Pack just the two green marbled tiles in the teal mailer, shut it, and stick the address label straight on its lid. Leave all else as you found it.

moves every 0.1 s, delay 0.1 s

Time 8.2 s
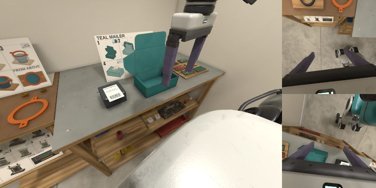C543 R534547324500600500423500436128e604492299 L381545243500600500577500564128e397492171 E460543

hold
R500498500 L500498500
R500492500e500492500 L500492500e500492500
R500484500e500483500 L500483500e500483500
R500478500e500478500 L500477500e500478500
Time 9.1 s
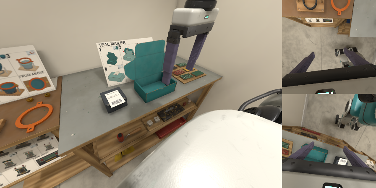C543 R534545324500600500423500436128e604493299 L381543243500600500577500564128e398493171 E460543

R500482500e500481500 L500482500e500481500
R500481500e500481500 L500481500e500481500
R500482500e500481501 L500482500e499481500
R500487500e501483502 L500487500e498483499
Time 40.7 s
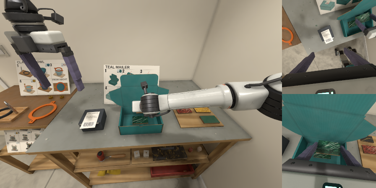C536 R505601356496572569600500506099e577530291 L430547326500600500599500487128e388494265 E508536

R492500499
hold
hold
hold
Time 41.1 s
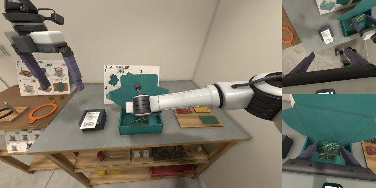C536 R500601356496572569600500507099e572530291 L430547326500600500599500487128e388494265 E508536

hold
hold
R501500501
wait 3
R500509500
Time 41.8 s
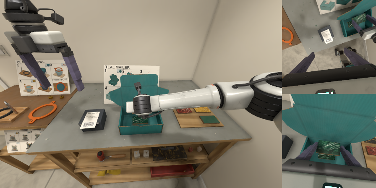C536 R500601356496572569600500507099e573530291 L430547326500600500599500487128e388494265 E508536

R500520500
R500530500
R500534500
R500531500
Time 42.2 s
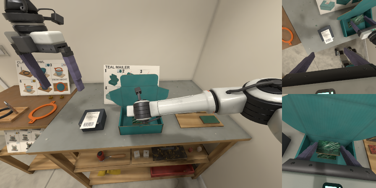C536 R501609356496572569600500506099e572535292 L430547326500600500599500487128e388494265 E508536

R499523500
R500514500
R500508499499500500515
R500503500
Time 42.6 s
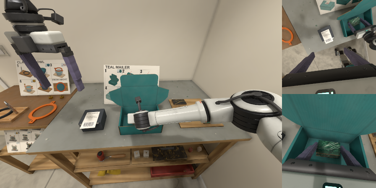C536 R500620356496572569600500507099e570542292 L430547326500600500599500487128e388494265 E508536

R500501500500500500500
hold
hold
hold
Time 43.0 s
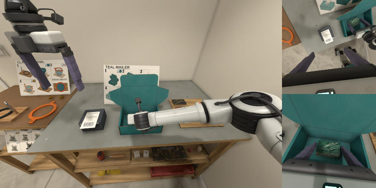C536 R500621356496572569600500507114e570543292 L430547326500600500599500487128e388494265 E508536

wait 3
L499499500500499500500
L497498500501498499500
L495497500502496499500
L493495500502495499500
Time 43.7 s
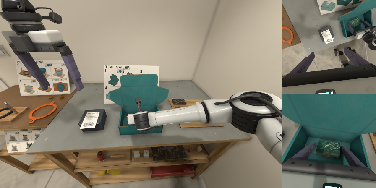C536 R500621356496572569600500507114e570543292 L429547326501600501599499489128e388495265 E508536

L491494500503494498500
L489493500504492498500
L487492499504490497500e492501486
Re499496500 L486492499504489496500e492501484
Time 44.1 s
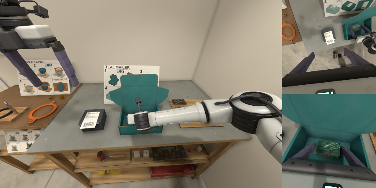C536 R501621356496572569600500507114e570543292 L425544326503600506600497500128e384496261 E508536

L485491499504488496500e490504484
L484491498504487495500e488507484
L483492498505486494500e487509482
L483492498505486493500e487511481
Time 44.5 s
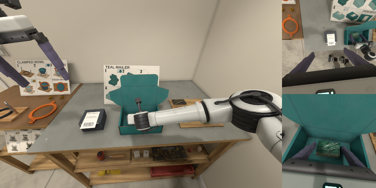C536 R501621356496572569600500506114e570542292 L418540325509599514597488519128e380498254 E508536

L484492497505486492500e487514482
L485493498505485491500e487516483
L486494498505484490500e488517484
L488495498504485489500e488519485
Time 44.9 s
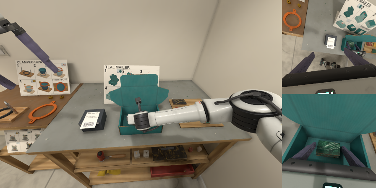C536 R501621356496572569600500507114e570542292 L411537324518595525588473539128e374504246 E508536

L491496499504486488500e489522488
L494496501504486487500e490523490
L497497502503486486500e490527493
L500496503502488485500e492526497
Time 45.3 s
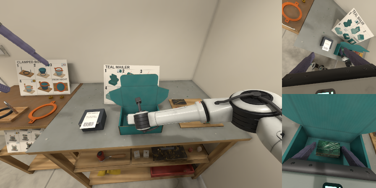C536 R501621356496572569600500507114e570542292 L408535324529588537570454555128e368514240 E508536

L505496504502489484500e493528499
L509495505502490484500e495527504
L513494507501492484500e497525510
L517494508500493484500e498525514
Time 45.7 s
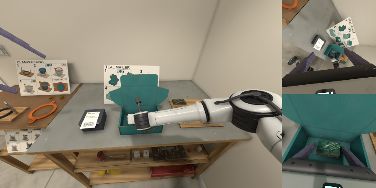C536 R501621356496572569600500507114e570542292 L410532326543578546546437563128e365527240 E508536

L522494509499495484500e501524517
Re500500501 L526496510497496485500e503521521
Re500500501 L529500511494497486500e505518525
Re500500501 L533507512490499488500e508516530
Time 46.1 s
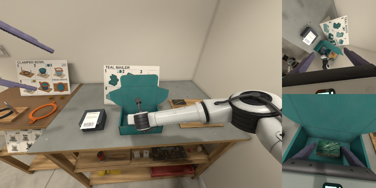C536 R501622356496572569600500506114e570543292 L420531330557567547525431568128e365539247 E508536

Re500500501 L536514512487500490500e510511532
L536519511485500494500e511507531
L535523509484500497500e512503529
L534525507484501500500e513498528
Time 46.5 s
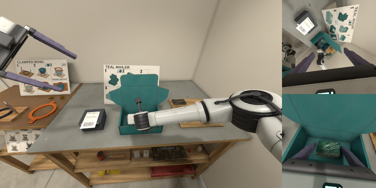C536 R501621356496572569600500506114e570542292 L436538335565568533517445582128e370543261 E508536

L532525505485500502500e512495524
Re501501500 L531523503486500504500e514493524
L530522501487499506500e515491525
Re501500500 L527521500488499508500e516488522
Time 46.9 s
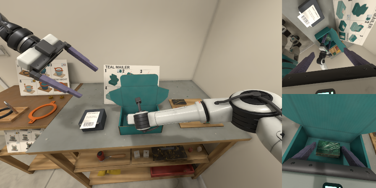C536 R500621356496572569600500507114e570542292 L451548337562577515519466592128e376541273 E508536

L523520499489498509500e516486520
L519518499490497510500e516484518
L515517499492497511500e515482515
L511516500493496512500e515481513
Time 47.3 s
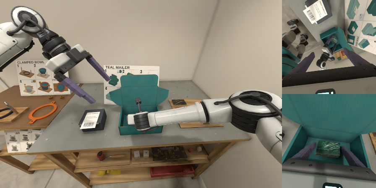C536 R501622356496572569600500506114e570542292 L461558337549587503519486597128e384535283 E508536

L507514500494495512500e515480511
L504512500496495512500e514481509
L501510501497495512500e514481508
L499509502498494512500e513481506
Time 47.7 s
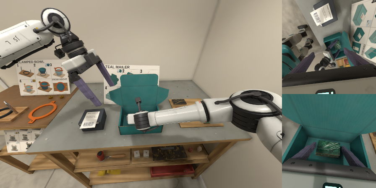C536 R500621356496572569600500506114e570542292 L463563337532595499513497599128e390526288 E508536

L496507503498494511500e512483505
L494505503499494510500e511484504
L494504503500494510500e510484502
L494503502500495509500e509486501
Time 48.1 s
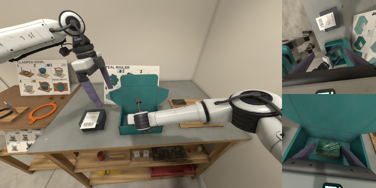C536 R501621356496572569600500506114e570542292 L461566338516599498504501600128e396519291 E508536

L493502503500495508500e508488501
L493501503501496507500e507489500
L494500502501497506500e505491499
L496500501501497504500e504493500
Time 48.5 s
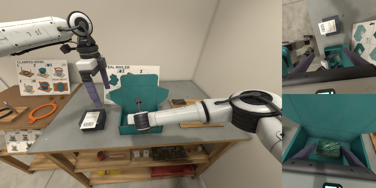C536 R500621356496572569600500507114e570542292 L458567339504600500497501600128e400513291 E508536

L496500501500497503500e503495500
L497500501e502497500
L499500501500500501500
hold
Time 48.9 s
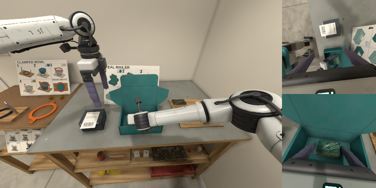C536 R501621356496572569600500506114e570542292 L457567340500600500494500600128e401511291 E508536

hold
R500489498500498499500 L501501511500500500460
R500476497499496498500 L502502524500500500460
R502464496498495497500 L504504536500500500460
